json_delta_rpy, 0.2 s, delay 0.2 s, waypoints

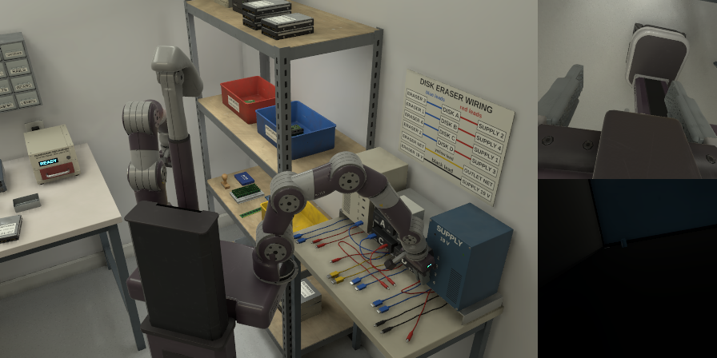R 242 -603 79, 24 -23 -94, -70 -71 -1, 9. L 322 257 242, 0 0 -100, 0 -100 0, 94. Base. Camera -996 -552 1138, 81 29 -51, 31 -95 -4

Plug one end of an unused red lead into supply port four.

{"right": {"position": {"x": -1.5, "y": 1.3, "z": 1.9}, "rotation": {"roll": -0.4, "pitch": -0.3, "yaw": 0.1}, "grip": 0.24}, "left": {"position": {"x": 0.0, "y": 0.4, "z": -0.2}, "rotation": {"roll": -0.1, "pitch": 0.0, "yaw": 0.0}}, "base": {"forward": -0.4, "left": 0.4, "turn_left": 0.0}}
